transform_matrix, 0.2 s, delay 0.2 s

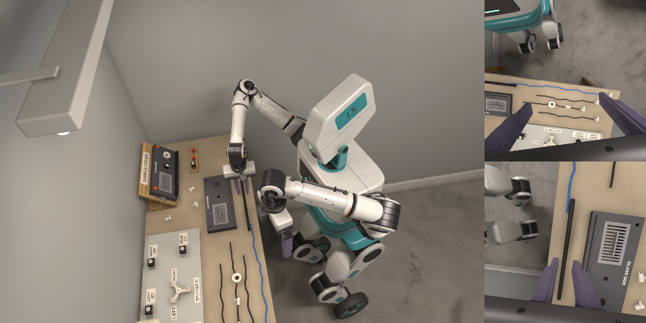R 365 -206 113, 0 0 -100, 96 -28 0, 27. L 393 200 397, 0 0 -100, 0 100 0, 128. Base. Camera 607 711 1384, -18 -64 -75, -92 39 -11
right matrix: 0.281 0.960 -0.001 0.365 0.960 -0.281 -0.004 -0.206 -0.005 0.000 -1.000 0.113; gripper: 0.027
left matrix: -1.000 -0.002 0.001 0.393 -0.002 1.000 -0.001 0.200 -0.001 -0.001 -1.000 0.397; gripper: 0.128
base: 0.000 0.000 0.000

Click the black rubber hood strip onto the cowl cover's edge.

right matrix: 0.274 0.962 0.000 0.365 0.962 -0.274 -0.003 -0.207 -0.003 0.001 -1.000 0.046
left matrix: -1.000 -0.002 0.000 0.393 -0.002 1.000 -0.001 0.199 0.000 -0.001 -1.000 0.397
